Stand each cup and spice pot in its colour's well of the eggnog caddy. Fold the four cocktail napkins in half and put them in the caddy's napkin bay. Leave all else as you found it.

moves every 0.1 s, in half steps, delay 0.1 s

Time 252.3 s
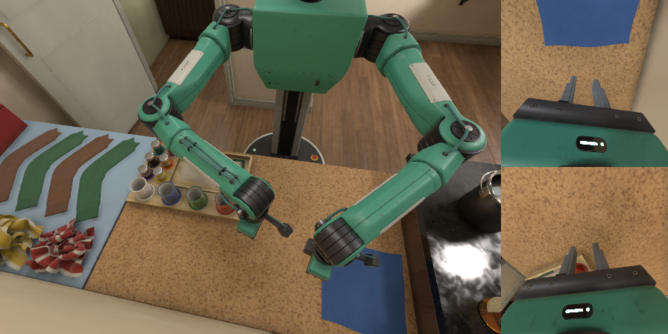C558 R501675302500600501454501411032e433622369 L540675277501600501454501411031e614613333

R549532454 L543532455498506501500
R537540466499504498500 L532538469
R523546478 L519542480499502498500
R511542490 L509538491
R504534498 L502528499
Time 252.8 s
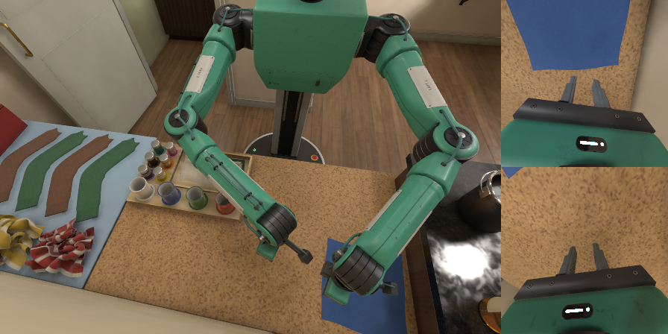C558 R512686291500600502451502413032e450626362 L549685267501600501451501413031e613618334

R498520501498500501500 L501518502
R499512503 L500510504
L500504504
hold
R501498502
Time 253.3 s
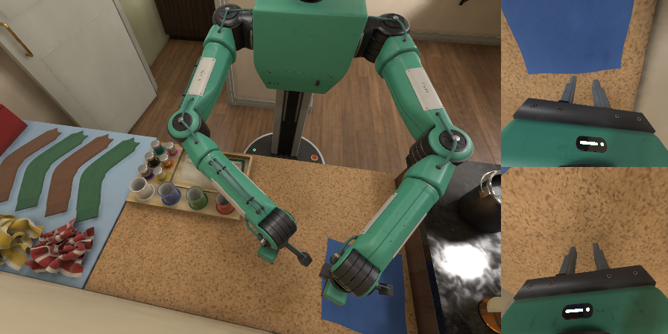C558 R512690291500600501451501413032e452629362 L550690267501600501451501413031e612621334

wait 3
R497498504 L499496503
R495498504
L497496504
hold
hold
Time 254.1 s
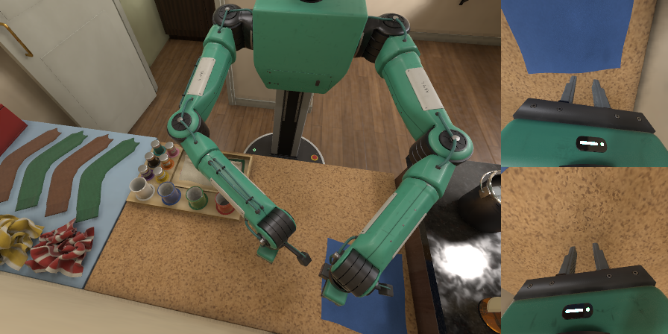C558 R511690291500600501451501413032e451629362 L549689267501600501451501413031e612621334

hold
B502500505
B507499518
B515498535
B521498550
B525498558
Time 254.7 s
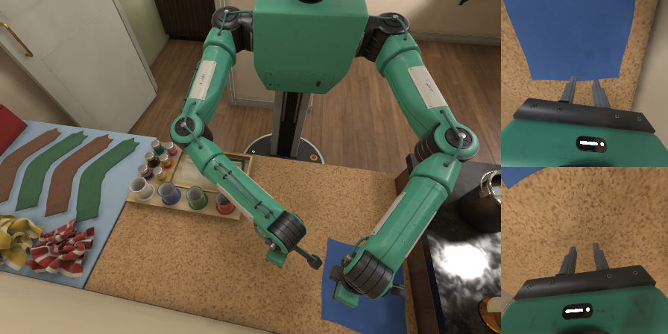C558 R517690288500600500455501411032e456630354 L556689265501600501454501411031e618621335

R503498501 L503500501 B524498558
B521499551
B516499538
B509499521
hold
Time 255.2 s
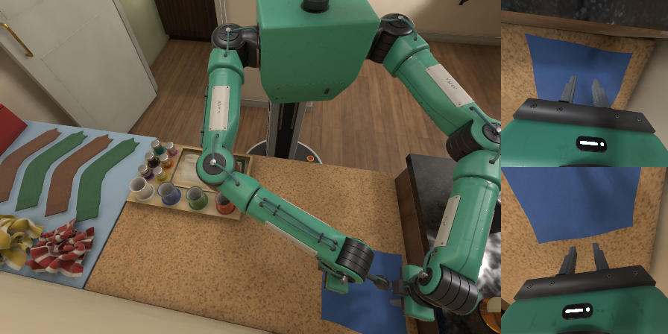C558 R553690273500600501475501403032e476629327 L595689259500600501474501403031e639620340

hold
hold
hold
hold
hold
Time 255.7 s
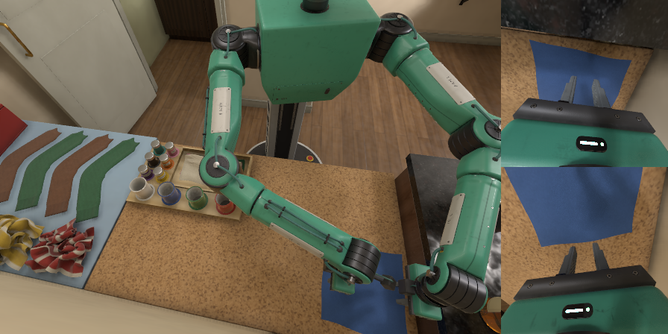C558 R554690273500600501476501403032e477629326 L597689259501600501476501403031e640620341

hold
hold
R499500503 L499500503
R501506502 L501506502
R503512501 L503514501
